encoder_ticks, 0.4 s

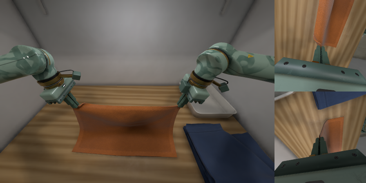R joints 113 51 -96 113 -109 95 -56, 478 -191 989, 8 17 -98, -100 2 -8, 3. L joints 107 62 -90 112 130 -103 -10, 478 275 984, 7 -15 -99, -100 3 -7, 3. Torso joints 266. Base. Head 0 40. Camera 181 0 1310, 76 0 -65, 0 -100 0
3335,2632,953,3339,806,3126,1412,3,3271,2759,1025,3321,3527,873,1930,3,266,0,0,2048,2048,2505

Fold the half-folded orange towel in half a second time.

3307,2600,944,3265,799,3101,1379,6,3234,2717,1029,3246,3491,897,1885,0,266,0,0,2048,2046,2505
